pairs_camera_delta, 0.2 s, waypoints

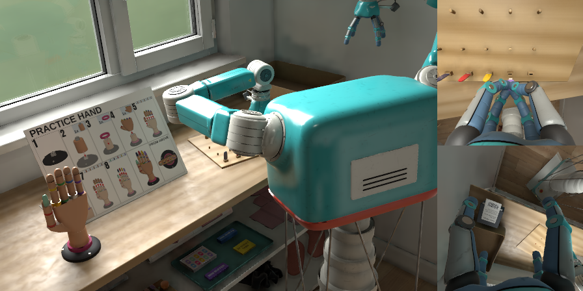R 497 -366 1660, 7 89 46, -93 22 -28, 126, tips 0 -73 123, 72 0 123, 0 72 123, -72 0 123. L 145 -42 1647, 6 89 45, 26 -45 85, 0, tips 0 5 121, 6 0 122, 0 -7 122, -7 0 122. Base. Camera 797, -7 -89 -46

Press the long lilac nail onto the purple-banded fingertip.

R: position x=+0 y=+0 z=+0 | L: position x=+0 y=-1 z=-1 rotation rx=-0.1 ry=+0.0 rz=+0.0 thumb thumb_x=+0 thumb_y=-29 thumb_z=-27 index index_x=-39 index_y=+0 index_z=-47 middle middle_x=+0 middle_y=+40 middle_z=-47 ring ring_x=+39 ring_y=+0 ring_z=-46 | base forward=+0 left=+0 turn_left=+0.0
